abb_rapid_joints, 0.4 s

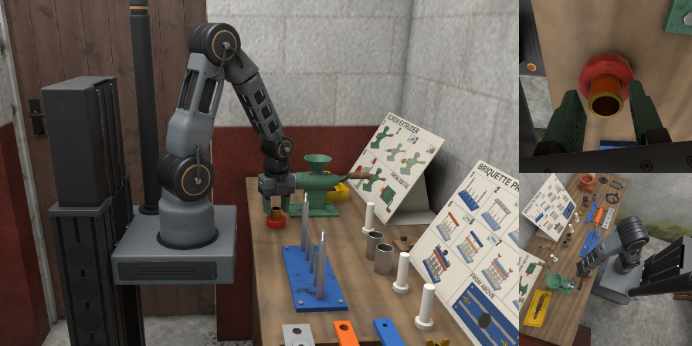R joints -35 10 141 -1 29 -72, 296 165 860, 1 0 -100, 95 30 1, 44. Torso joints 459. Base. Camera 213 -995 1366, 3 95 -32, 100 -3 1
MoveAbsJ [-35.3,10.3,140.6,-0.8,28.9,-71.5], vmax, fine, tool0;
g_MoveTo 44.2;
Set_torso [459.2];
Set_base [0.0,0.0,0.0];

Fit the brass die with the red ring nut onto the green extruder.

MoveAbsJ [-35.4,11.1,140.6,-0.9,28.0,-71.4], vmax, fine, tool0;
g_MoveTo 4.2;
